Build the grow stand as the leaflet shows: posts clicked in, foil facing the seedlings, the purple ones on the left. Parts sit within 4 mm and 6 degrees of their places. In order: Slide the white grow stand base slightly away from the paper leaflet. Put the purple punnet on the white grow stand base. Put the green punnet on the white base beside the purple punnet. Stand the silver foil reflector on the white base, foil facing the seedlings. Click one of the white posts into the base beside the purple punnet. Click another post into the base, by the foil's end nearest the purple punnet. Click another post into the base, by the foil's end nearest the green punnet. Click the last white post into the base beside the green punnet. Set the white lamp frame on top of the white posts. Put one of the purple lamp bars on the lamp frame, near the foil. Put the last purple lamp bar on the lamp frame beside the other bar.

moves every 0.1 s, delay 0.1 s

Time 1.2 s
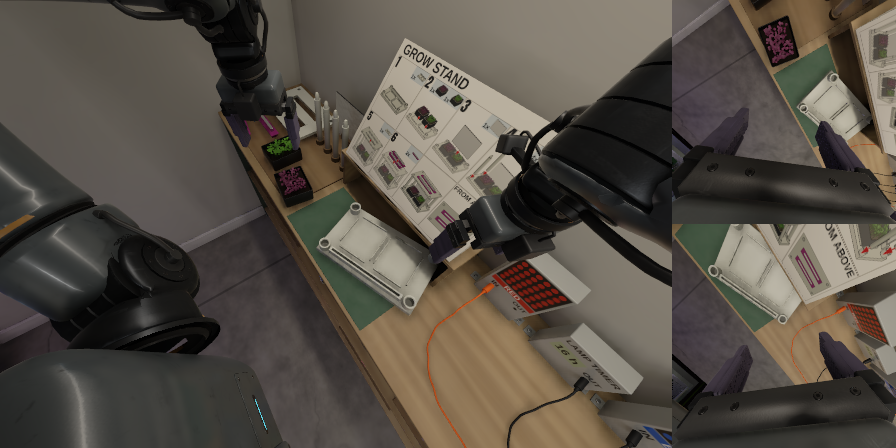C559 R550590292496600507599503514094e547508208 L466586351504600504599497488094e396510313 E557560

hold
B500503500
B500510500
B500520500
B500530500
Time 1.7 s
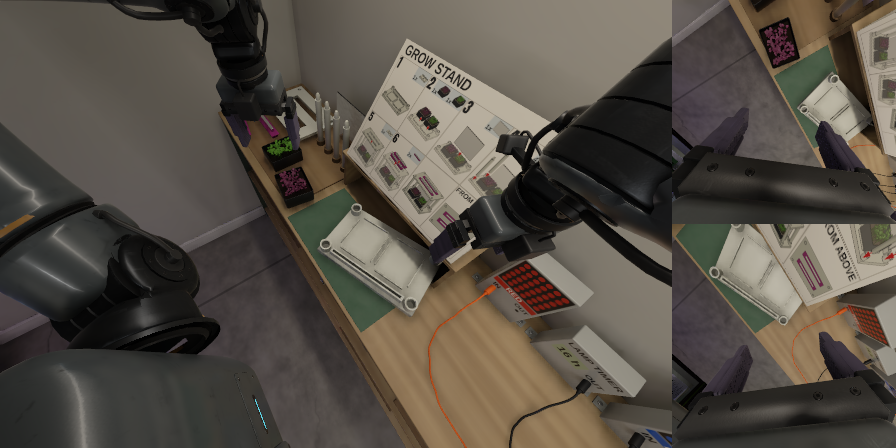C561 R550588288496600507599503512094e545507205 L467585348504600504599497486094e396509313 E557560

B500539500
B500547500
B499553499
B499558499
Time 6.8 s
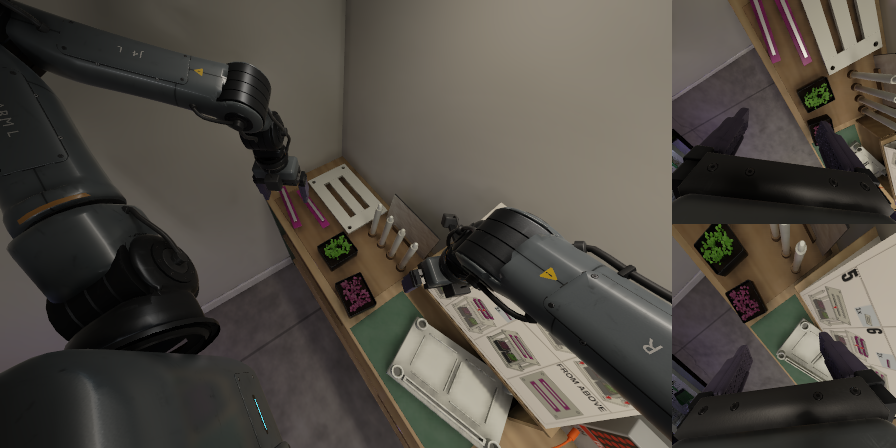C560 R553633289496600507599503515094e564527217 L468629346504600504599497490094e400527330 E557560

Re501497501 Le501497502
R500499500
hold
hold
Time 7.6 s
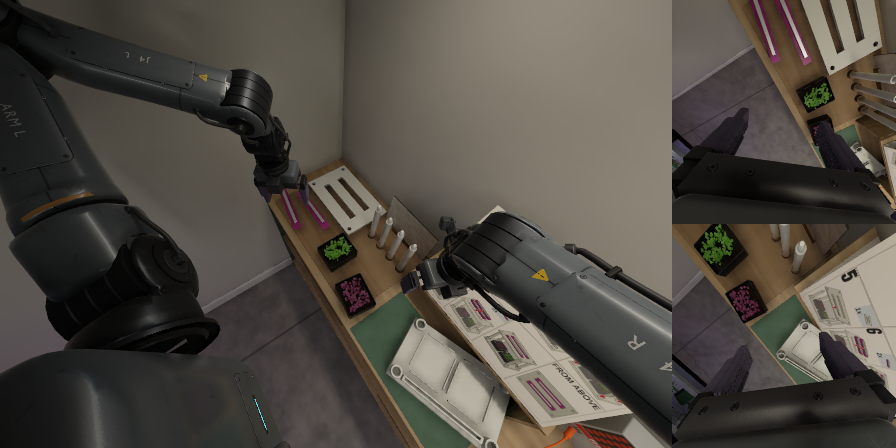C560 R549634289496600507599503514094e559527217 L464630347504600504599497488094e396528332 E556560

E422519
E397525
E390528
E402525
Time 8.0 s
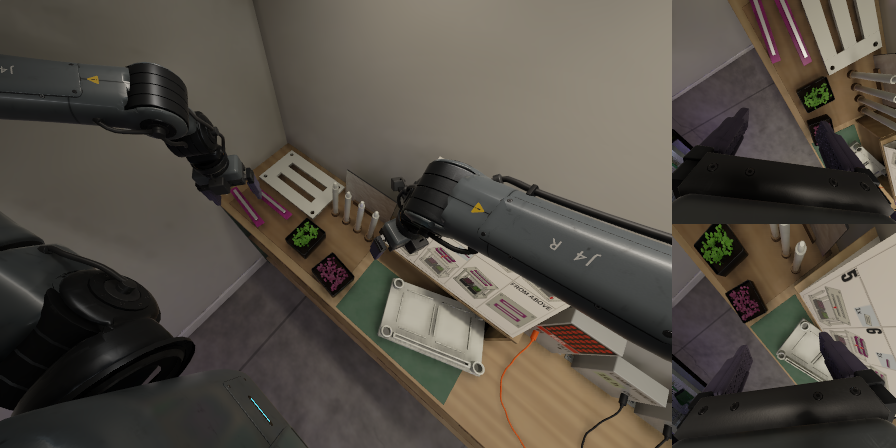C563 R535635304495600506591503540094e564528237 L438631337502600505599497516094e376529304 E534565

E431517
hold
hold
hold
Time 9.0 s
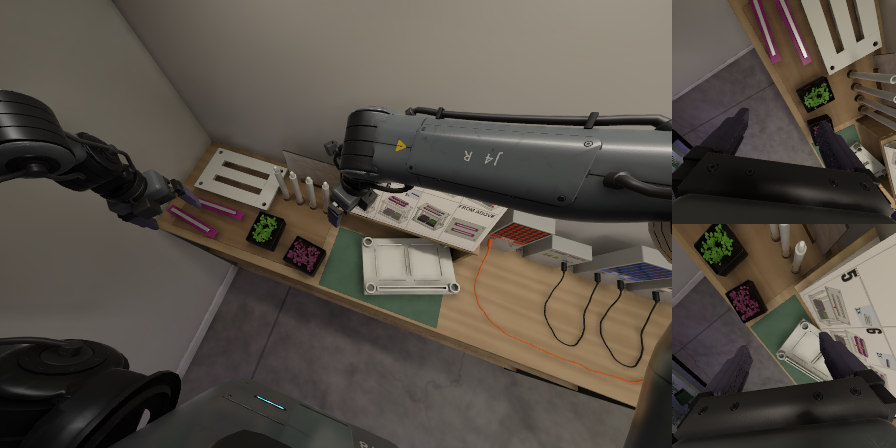C568 R504636317492600504569503572094e558529267 L401632312500600506586497551094e357530259 E520569

R522527490508508506500 L507533506506512504500
R526533487510510508460 L509539507508515504500
R529535485511511508460 L513541507509516504500
R529535485512511508460e551534490 L516541506510516504460
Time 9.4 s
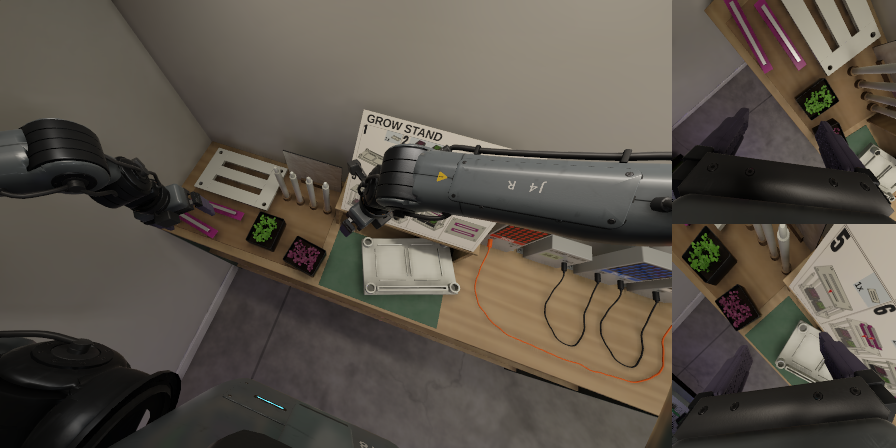C568 R515649313484597518579501562094e578537265 L405648315497599516594498533094e355544268 E520569

R529535485512511507500e558551485 L520540504511516503460
R529535485512512506460e558558477 L524539502511516502460
R530534485512513506460e551556470 L528537500511515501500
R530533485511513505467e547559461 L532536498512515501500
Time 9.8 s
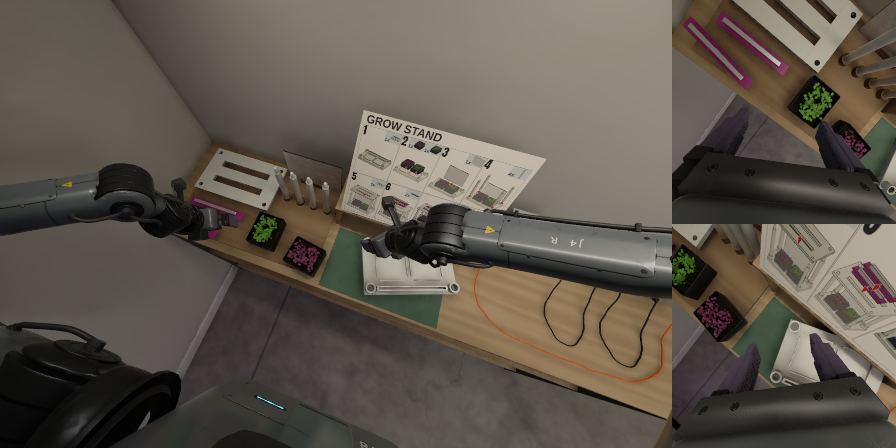C569 R533665299480590539589501545056e607561247 L420666311499595532600499507092e356573264 E520569

R531535486511513504500e542559455 L538534496512515500460
R532536487511514504500e532553452 L543531493511514499460
R531534490509513503500e522546455 L545525490510513499460
R531533493508512501500e514541460 L544521488509512499463
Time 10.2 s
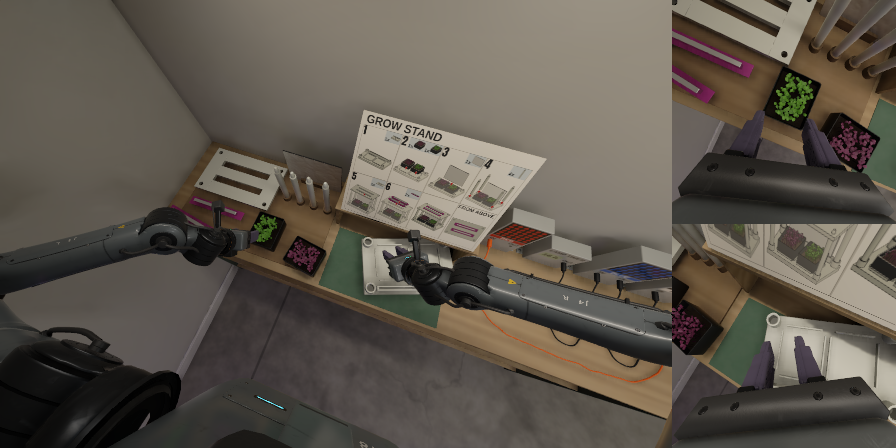C569 R547680292484581556597501526030e621584227 L437680308508588546599499484043e358599254 E520569

R530533494508513501500e508538464 L544517487508511498500
R531534494508513501500e502534471 L546514484507511498500
R528529495508511501500e499526479 L549511482507511497500
R522522496507508500500e497523483 L550510480507511497500
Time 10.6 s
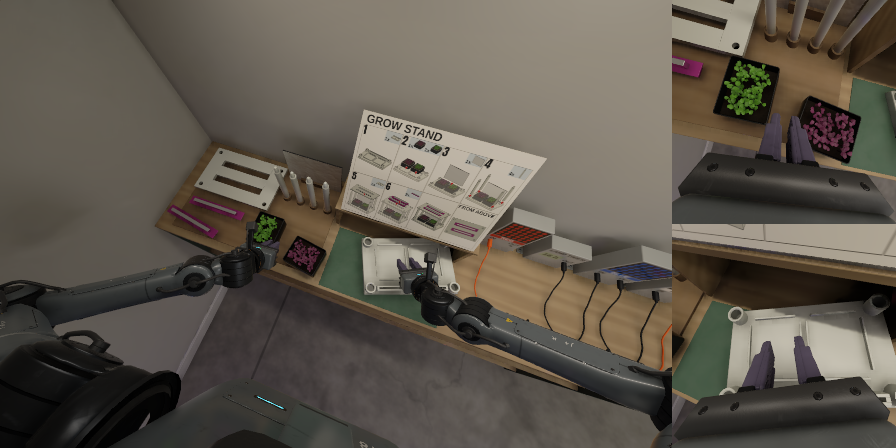C568 R556696296495574567600500508030e619599223 L452688307517583553595500469013e362618251 E520569

R513514498504505500500e497516488 L549510476508510497500e535545484
R505505499 L548509474508509497500e538542480
R501500501 L540508477507507497500
L529507482505504498500
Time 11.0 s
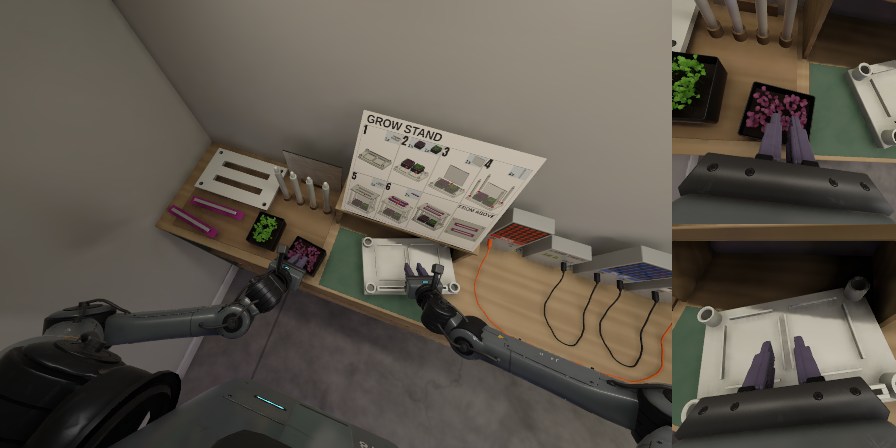C569 R566700287500571570600500500030e622603210 L479692290530576558589500455013e381634240 E520569

L517505489503502499500
R500500500 L508502496
L501500500
hold
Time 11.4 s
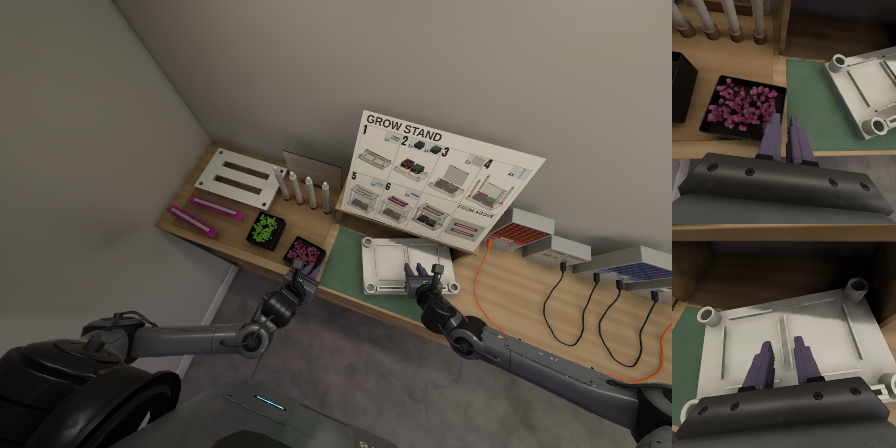C569 R566700288500571570600500500030e622603211 L485694286532573560588500452013e386638237 E520569

hold
R500505503
R499513507
R498516508501500500500
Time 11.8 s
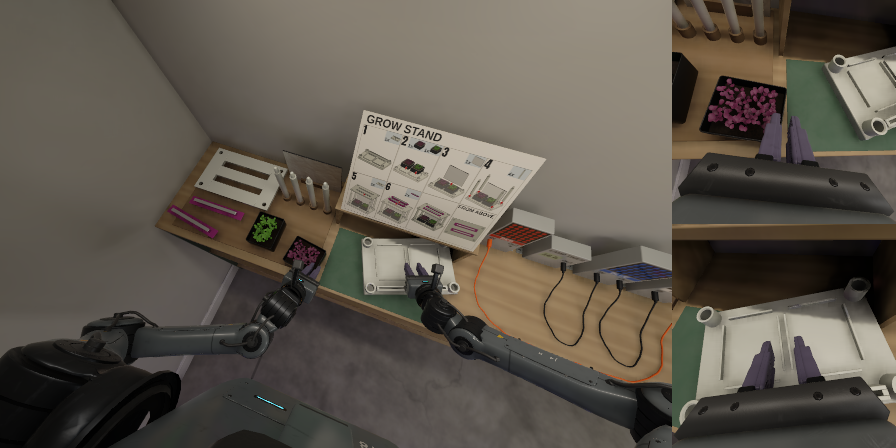C569 R566702289500571570600500500030e621604212 L485694286533573560588500452013e386638237 E520569

R499516505
R500511502
hold
hold
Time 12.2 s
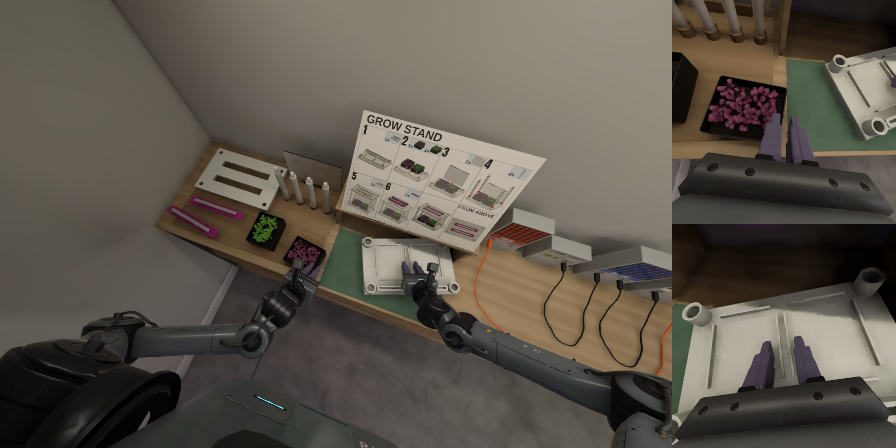C569 R566708291500570571600500500030e619607214 L485694286532573560588500452013e386638237 E520569

R500500499500500500470
hold
hold
hold
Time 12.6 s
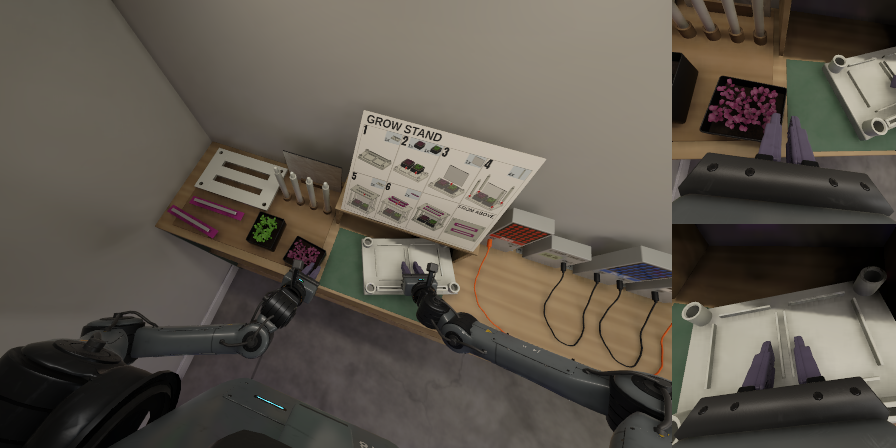C569 R566708291500570571600500500017e619608214 L485694286533573560588500452013e386638237 E520569

hold
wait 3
R499500500500501500500
R498500498500502500500
R496500496500504500500
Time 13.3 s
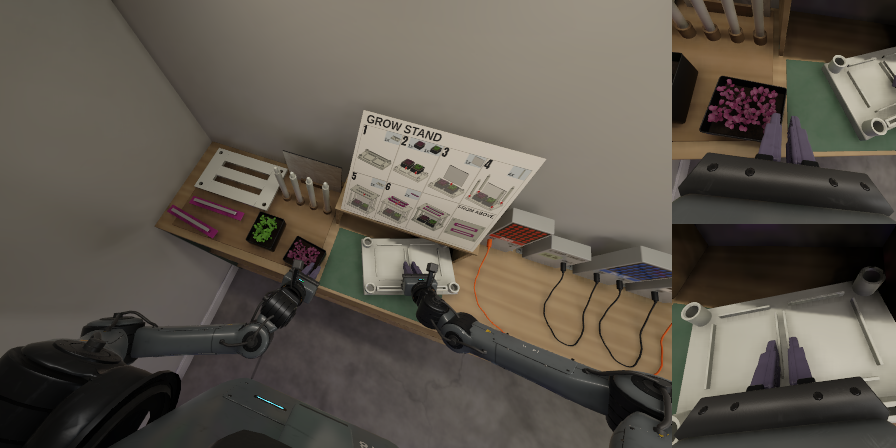C569 R565708290501570571600500499017e618608214 L485694286533573560588500452013e386638237 E520569

R495500494500505500500
R493500493500506500500
R491500492499508501500
R490500490499509501500
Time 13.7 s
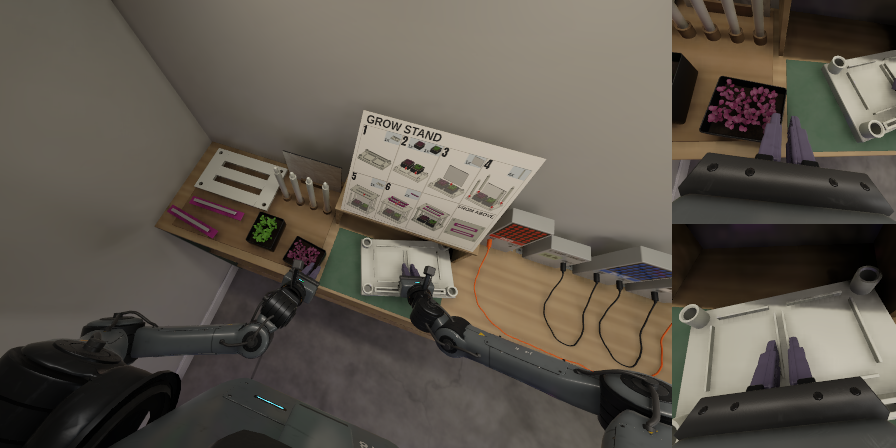C569 R563708288507570571600500491017e617611214 L485694286533573560588500452013e386638237 E520569

R490500490500510500500
R491500490500510500500
R490499490500510501500
R491499491500509500500
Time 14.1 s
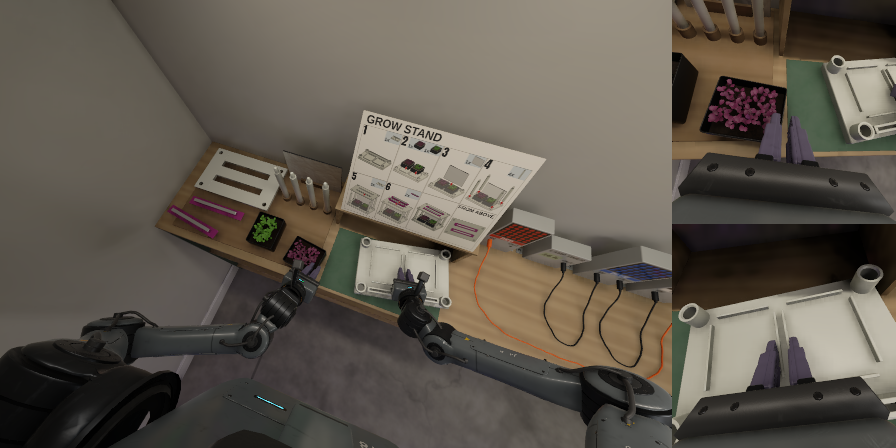C569 R560708284516571569597500477017e613615215 L485694286533573560588500452013e386638237 E520569

R492499492500508500500
R494499493500507500500
R495499494500506500500
R496499496500504500500
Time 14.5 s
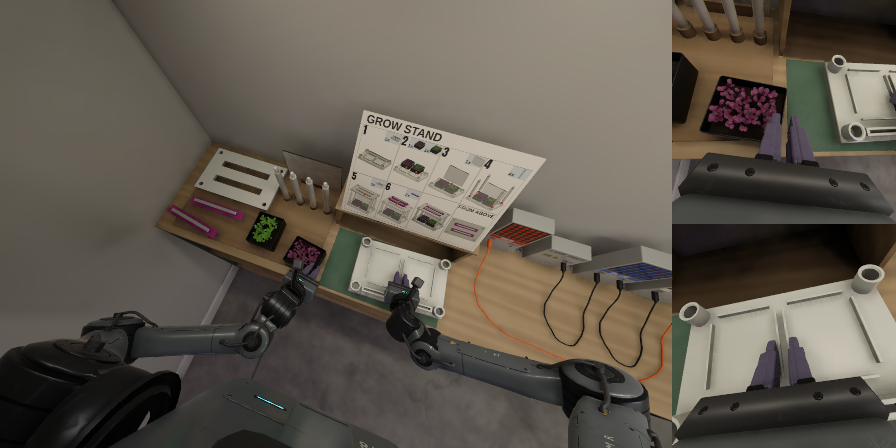C569 R557708280523571567595500468017e609619217 L485694286532573560588500452013e386638237 E520569

R497499498500503500511
R499499499
hold
hold
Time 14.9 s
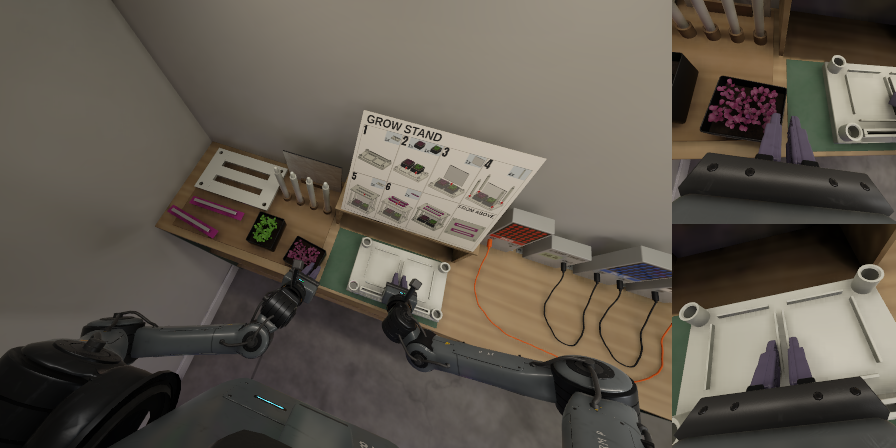C569 R556708280525571566594500465017e608620218 L485694286533573560588500452013e386638237 E520569

hold
hold
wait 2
L502510504500501500500
L504519507
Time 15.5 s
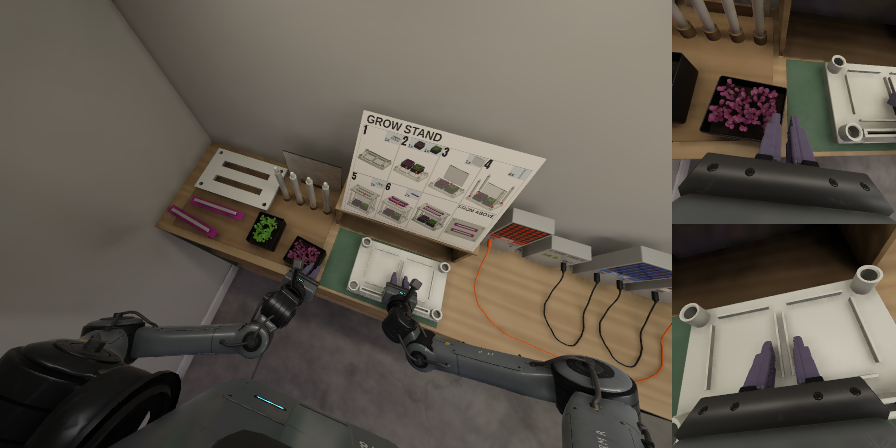C569 R556708280525571566594500465028e608619218 L485695286533573560588500452013e386638237 E520569

L503520506
L502518503
L501511501
hold
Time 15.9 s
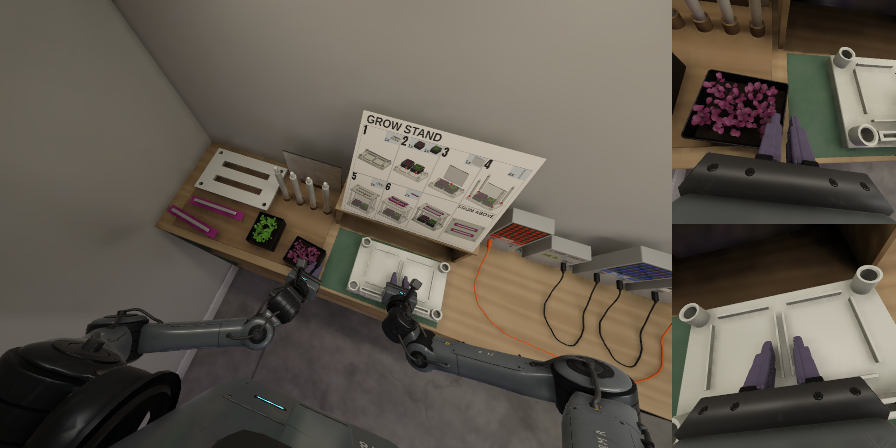C569 R556708280525571566594500465028e608619218 L486703288533573560587500451013e387639238 E520569

hold
L500500500500500500495
hold
hold
L500499500500500500497
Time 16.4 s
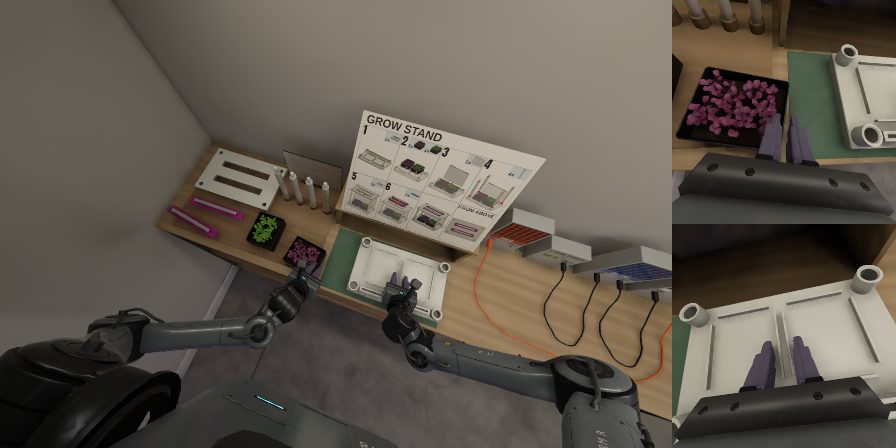C569 R556708280525571566594500465028e608619218 L486703288533573560587500451006e387639238 E520569

hold
L500500500500500500497
hold
hold
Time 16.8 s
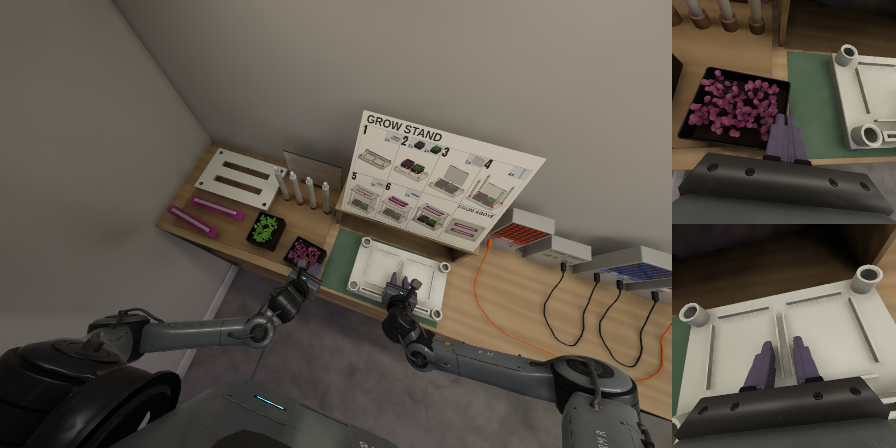C569 R556708280525571566594500465028e608619218 L486703288533573560587500451002e387639238 E520569

L500500500500500500504
hold
hold
hold
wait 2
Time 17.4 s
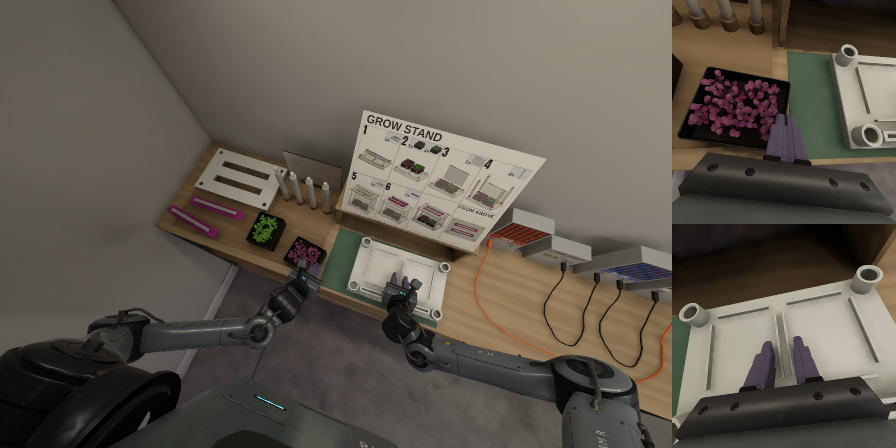C569 R556708280525571566594500465028e608619218 L486703288533573560587500451003e387639238 E520569

hold
R501492497 L502491500500501500500
R503483494 L505483500500503500500
R514480494500498500500 L515482499501508500500
R526481494500496500500 L526485497501514500500
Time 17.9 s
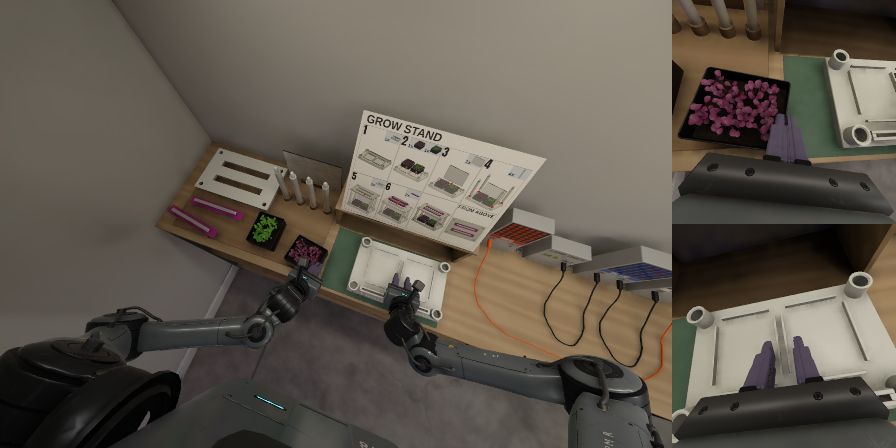C569 R559702278524571566594500466028e612615217 L489698288537573558584500446003e387638240 E520569

R536480493500495500500e532474462 L534486494500517500500
R541479493500494500522e533469453 L536486494500518500500
R544479492500493500500 L538486492500519500500
R545478493501493500500 L539487490500519500500
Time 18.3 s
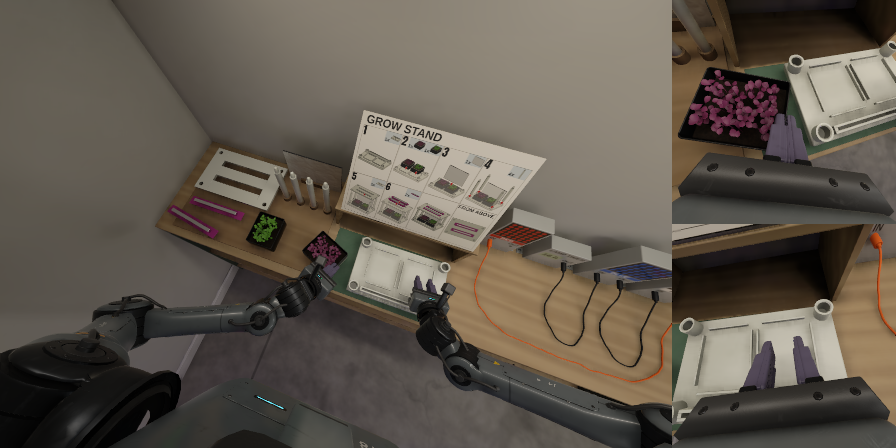C569 R576693274518571568597499475028e626601199 L506692285551573545566500425003e390639247 E520569

R544478493501494500500 L539489489500519500500
R543478492500494501500 L539491488500520500500
R543478492500494501500 L538494488500520500500
R544478492500494500500 L538498488500519500500e528509512
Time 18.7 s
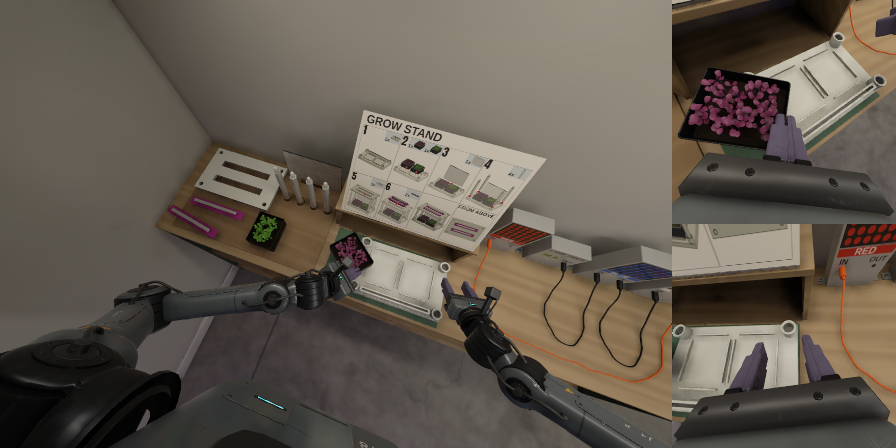C569 R596682271511570570599500484050e632585179 L523688280562573528541500409003e399641255 E520569

R544477492500493500500 L538500488500519500500e532509512
R544477492500493500500 L538501488500519500500e535507515
R543477492499494500500 L537502489500519500500e537505516
R540478493499495500500 L536504489500519500500
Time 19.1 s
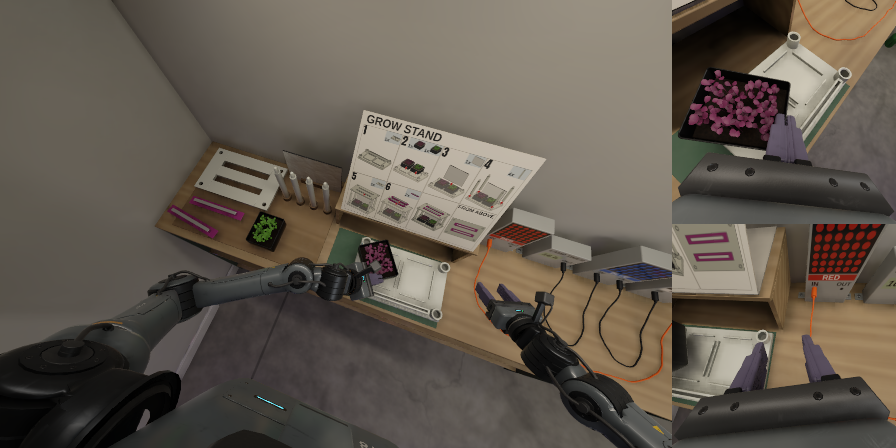C569 R615672267504571571600500494050e630574162 L539689274567574509513500401003e414645261 E520569

R533482494500496500500 L536506490500519500500
R523487495500497500500 L535508490500519500500
R512493498500498500500 L533509488501519500500
L531509486501518500500
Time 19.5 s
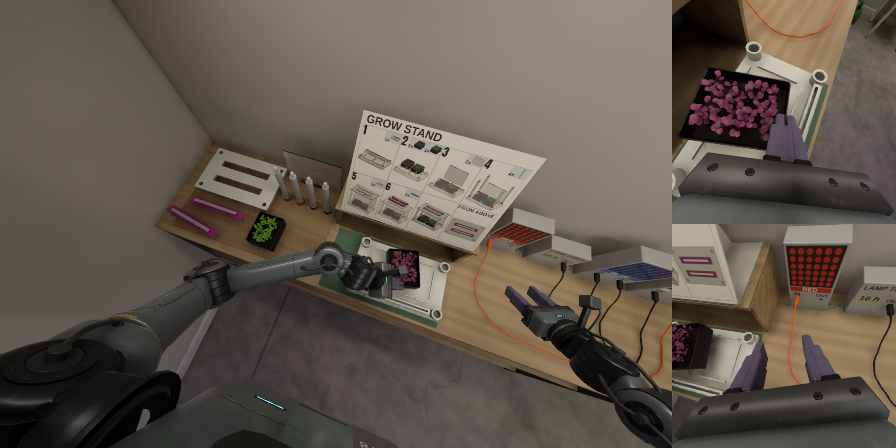C569 R626666265500571571600500499050e628571155 L555693269567574488483500401003e433643268 E520569

L525507489500514500500
L518504492500510499500
L508502495500506499500
L502501498e504501498
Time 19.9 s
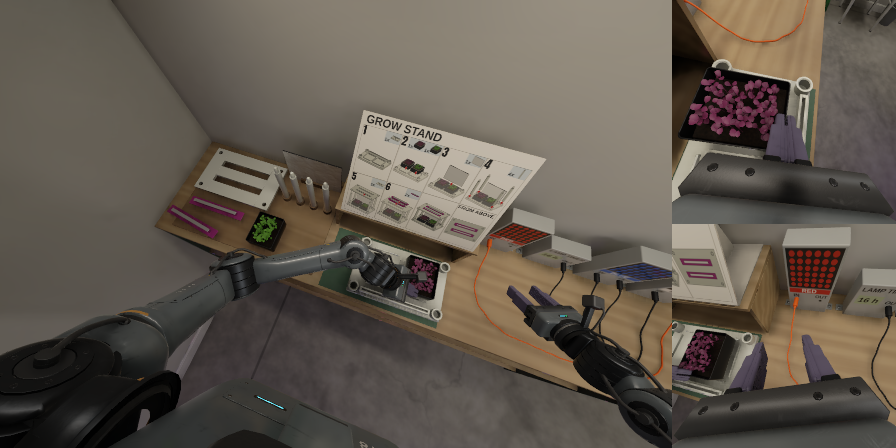C569 R626666265500571571600500499050e628571155 L564695265564573477467499406003e444641271 E520569

L500500501501500500500
hold
hold
hold
hold
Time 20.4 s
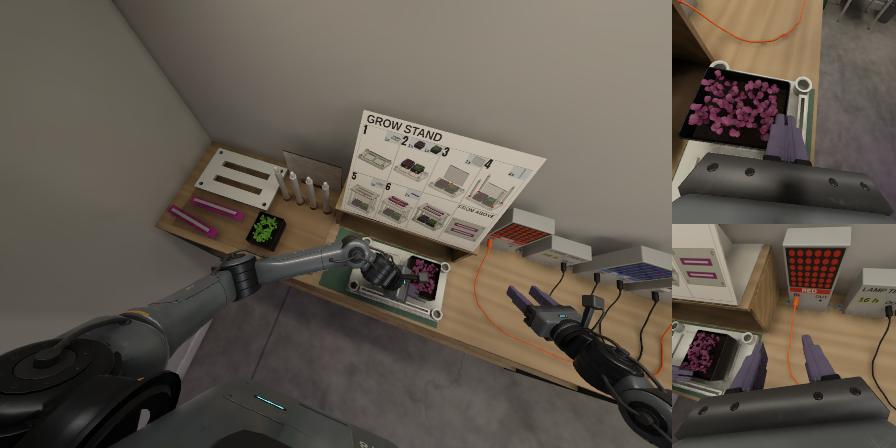C569 R626666265500571571600500499050e628571155 L564695265564574477467500406003e444641271 E520569

L500505500500500499490
L499510501501499499500
L499512500501499499500
L500510500500500499510
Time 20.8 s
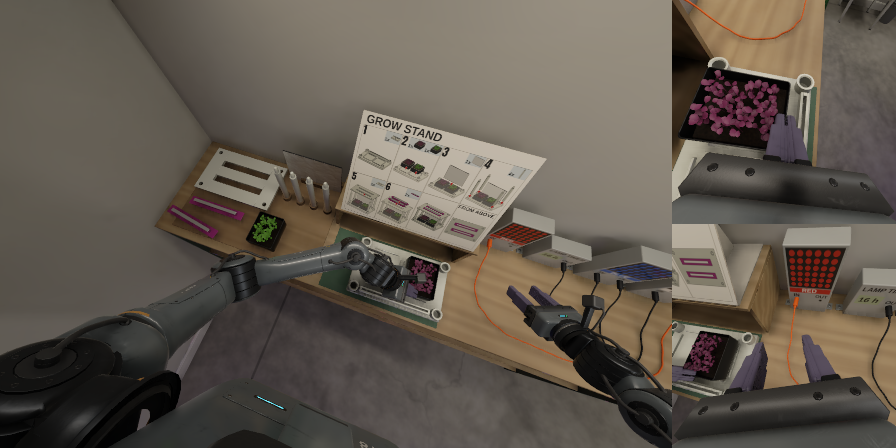C569 R626666265500571571600500499050e628571155 L563699265565573478467501405003e444642270 E520569

L500505500
hold
hold
hold
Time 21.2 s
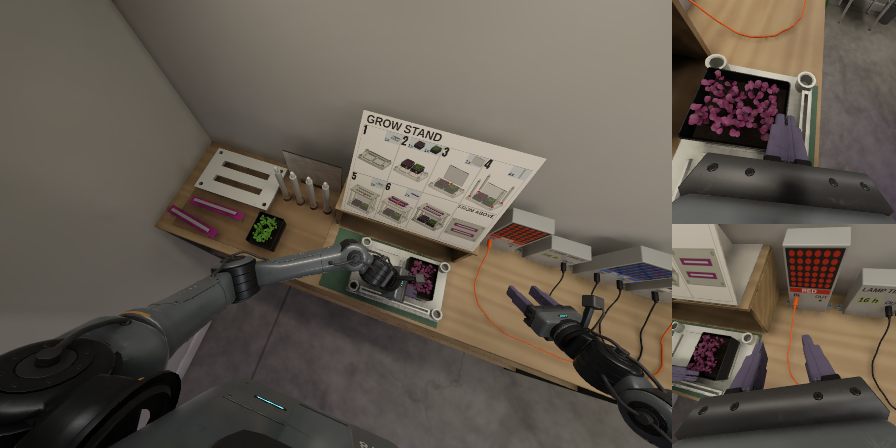C569 R626666265500571571600500499050e628571155 L563700265565573478467501406013e444642270 E520569

hold
hold
L500500500
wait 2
L497490501
L493481503
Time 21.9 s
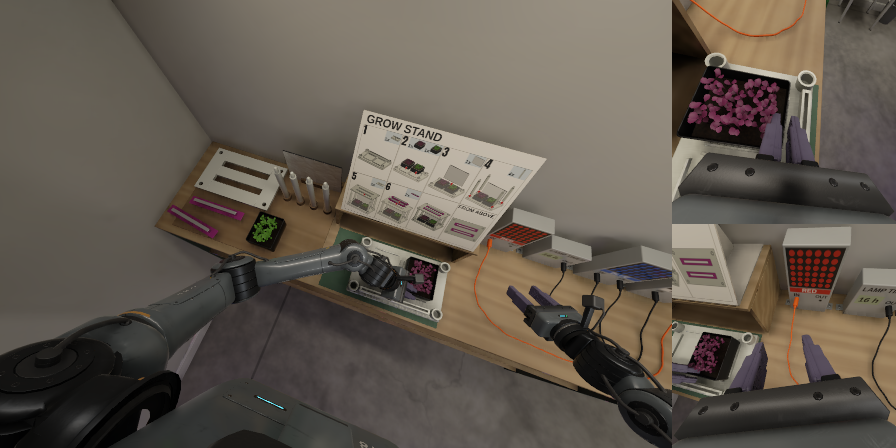C569 R626666265500571571600500499050e628571155 L563698265565573478467501406013e443642270 E520569

R500500500 L486481506500497500500
L478485508500494500500e474503497
L465491513500490500500e461504493
L455496519500486500500e450503490
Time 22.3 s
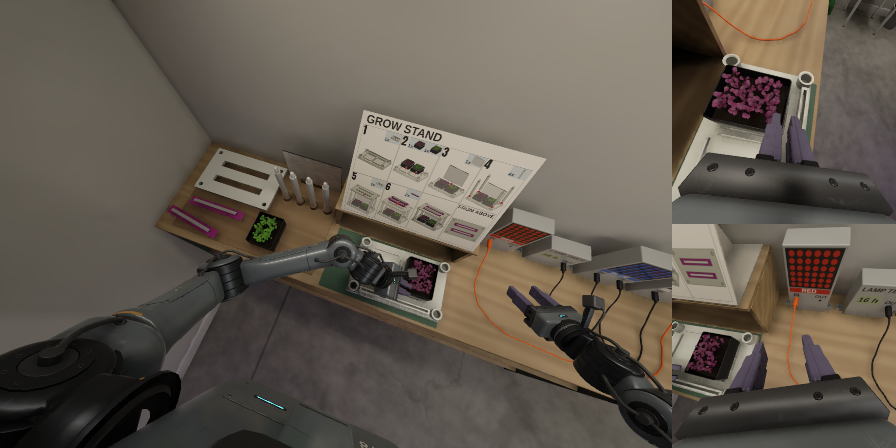C569 R626666265500571571600500499050e628571155 L553692269567573484476501403013e431643270 E520569

L451499522500484500500
L451500521499483500500
L451501521499483500500
L450501522500483500500
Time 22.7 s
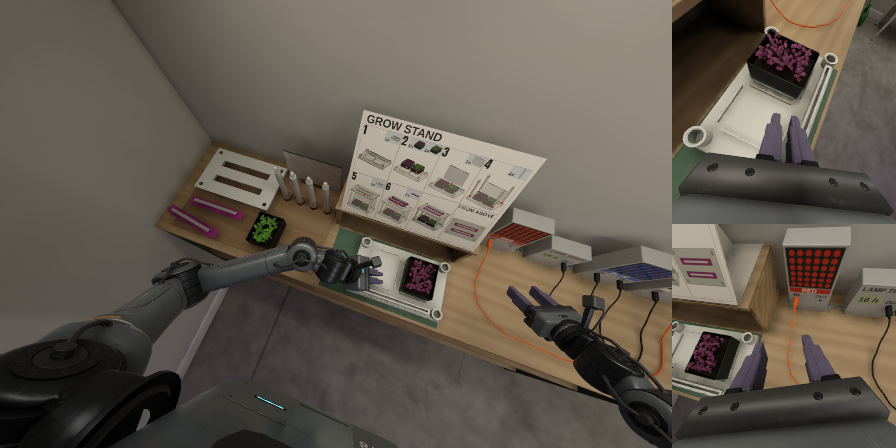C569 R626666265500571571600500499050e628571155 L531691279569573501502500400013e407641264 E520569

L449501522500483500500e453487482
L449501521500484501500e456485482
L450501520500484501500
L450501521500483500500
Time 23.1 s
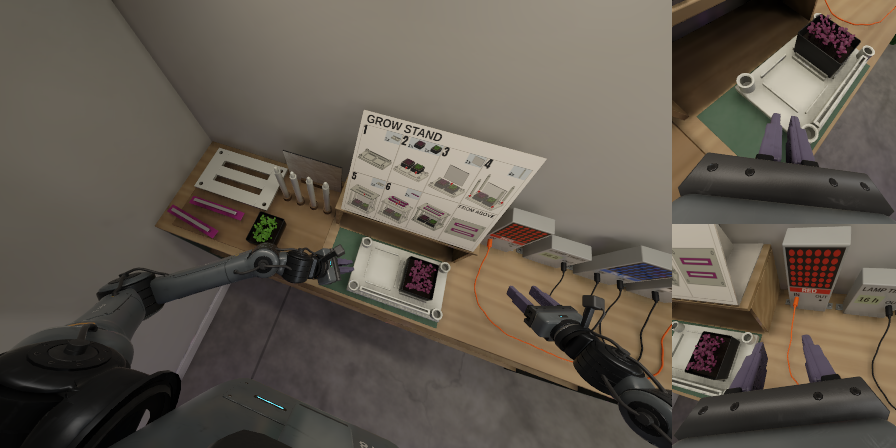C569 R626666265500571571600500499050e628571155 L508692289565573518527500404013e387634257 E520569

L449501521500483500500
L448500520500483500500
L448500520500483500500
L448501520500483501500
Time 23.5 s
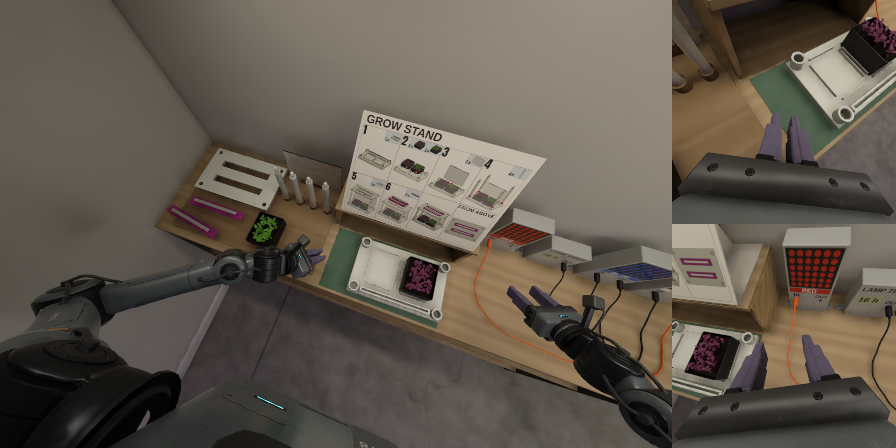C569 R626666265500571571600500499050e628571155 L484692298558574534551499414013e371621252 E520569

L448500520500483501500
L448500519500483500500
L448500518501483500500
L448501518501483500500
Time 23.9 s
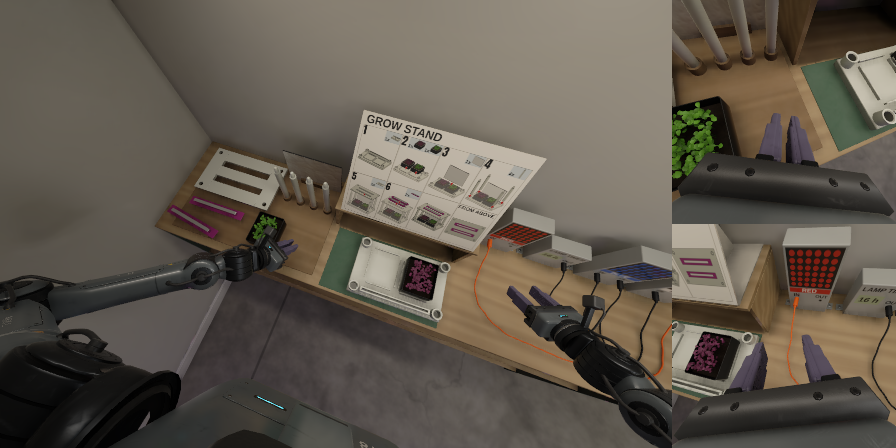C568 R621667274499571571600500501050e625572164 L455692313546574549573500432013e357608255 E520569

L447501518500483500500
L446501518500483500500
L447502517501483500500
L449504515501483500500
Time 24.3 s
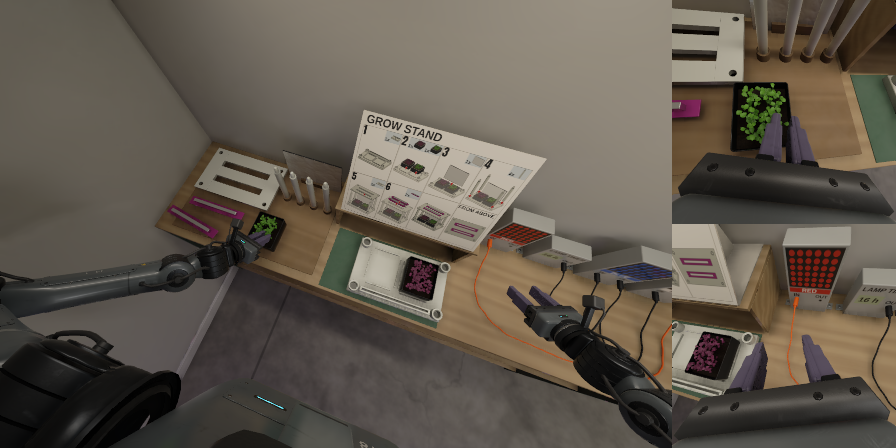C569 R626666265500571571600500499050e628571155 L437692315533573559587500451013e356594252 E520569

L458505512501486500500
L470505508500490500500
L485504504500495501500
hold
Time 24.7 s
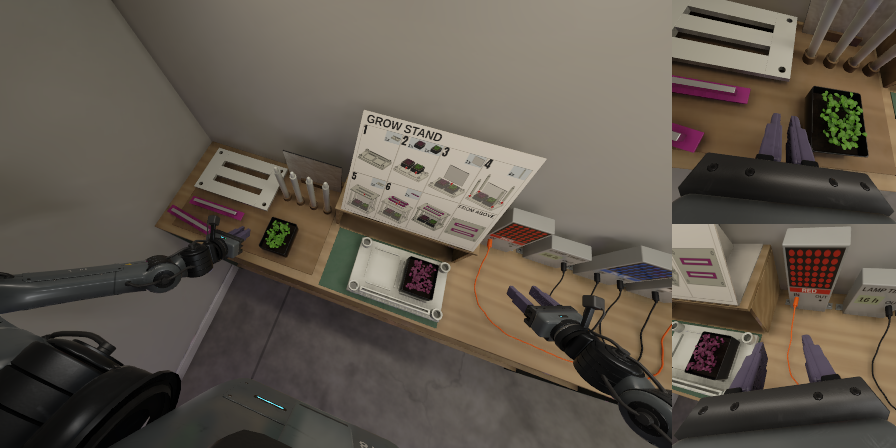C568 R621667274499571571600500501050e625572164 L417695324522573564594500467013e350590258 E520569

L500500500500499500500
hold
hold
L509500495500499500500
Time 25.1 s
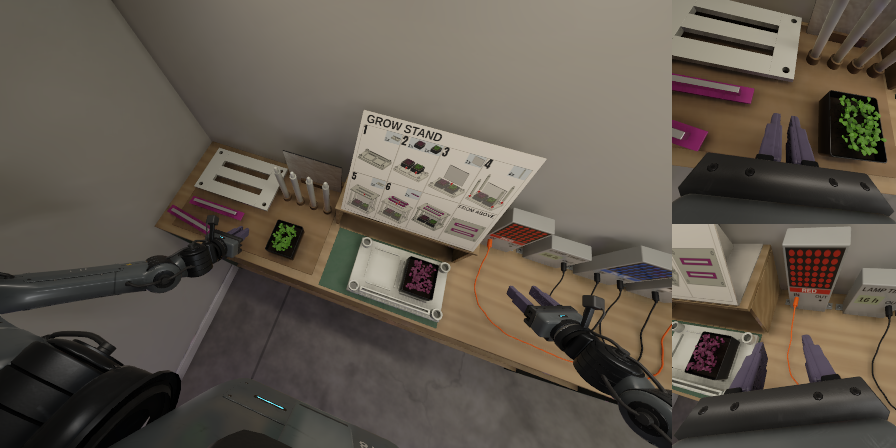C568 R621667274499571571600500501050e625572164 L417695324522573565595500468013e350590258 E520569

L518499489500497500500e502519487
L527499484500495500500
L530499482500494500500
L527500485500495500500
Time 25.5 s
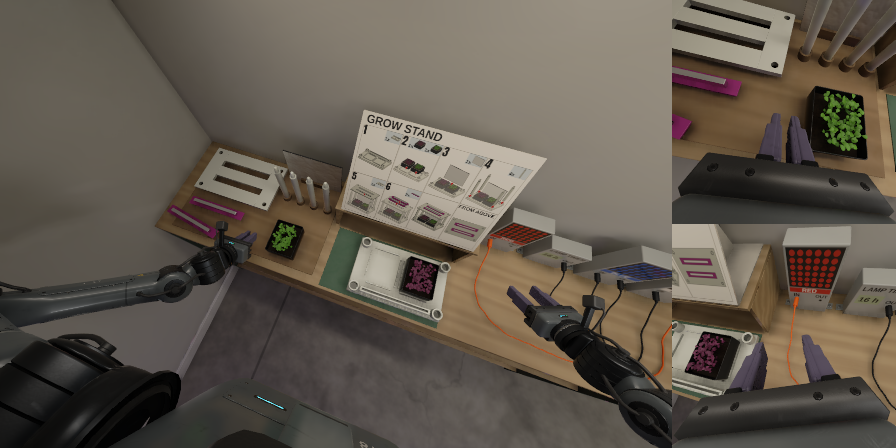C568 R621666274499571571600500501050e625572164 L428694318517573566597500475013e353602250 E520569

L519502489500497500500
L510501495
hold
L500500500
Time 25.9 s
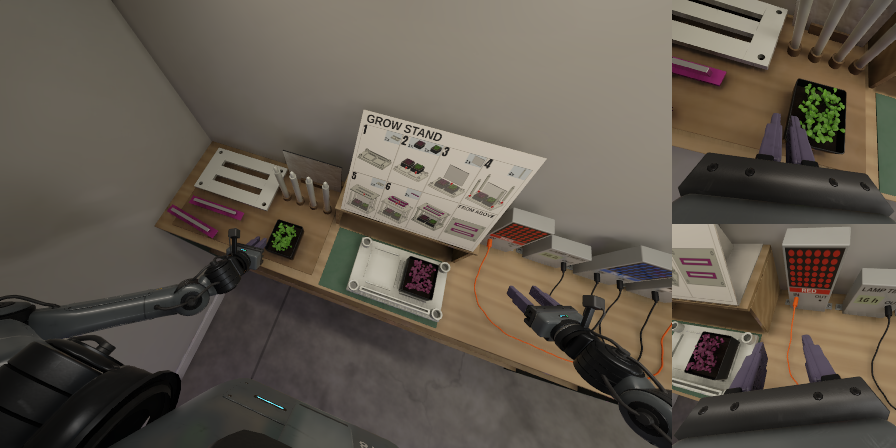C568 R621666274499571571600500501050e625572164 L433695315516573566597500477013e355609246 E520569

hold
L501501501
L504509505500503500500
L508517509500506500500
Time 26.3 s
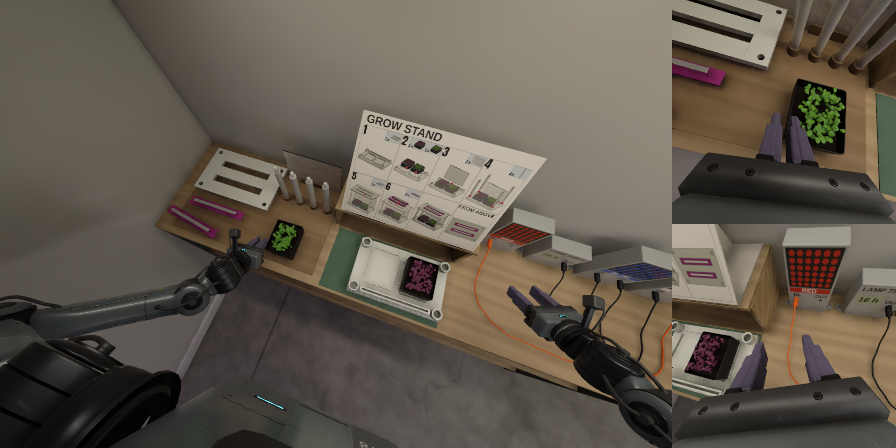C568 R621667274499571571600500501050e625572164 L434696316517573566597500475013e356610247 E520569

L507519509500505500500
L504518506500503500500
L502511502
hold
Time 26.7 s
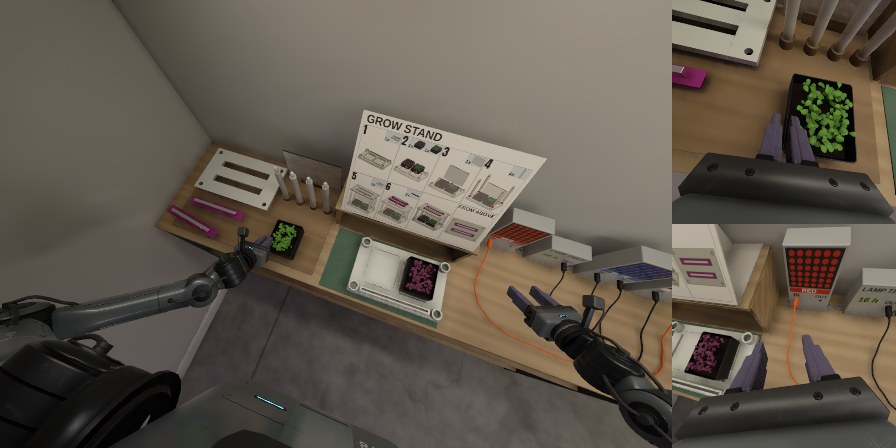C568 R621666274499571571600500501050e625572164 L436703319520573565595500470013e359615247 E520569

hold
L500500499500500500495
hold
hold
hold
